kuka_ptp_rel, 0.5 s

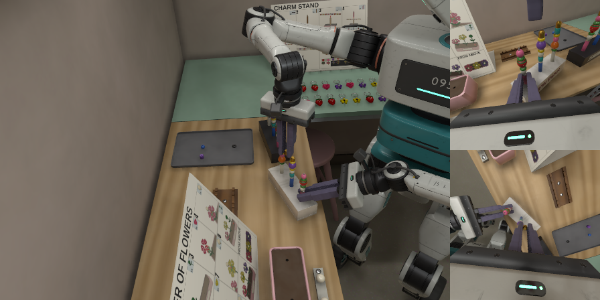R joints 118 63 -105 118 -74 93 -134, 382 -276 189, 0 0 -100, 14 -99 0, 13. L joints 78 10 -112 109 4 -37 -98, 395 -207 65, 37 -80 -48, -91 -42 0, 11. Torso joints 335. Base. Camera 1020 138 864, -53 -54 -66, -66 75 -9

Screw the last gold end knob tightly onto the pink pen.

R: PTP_REL {A1 -3.16, A2 -8.69, A3 2.96, A4 -2.02, A5 0.57, A6 -1.72, A7 -14.02}
R: GRIP(10.9)
L: GRIP(8.9)
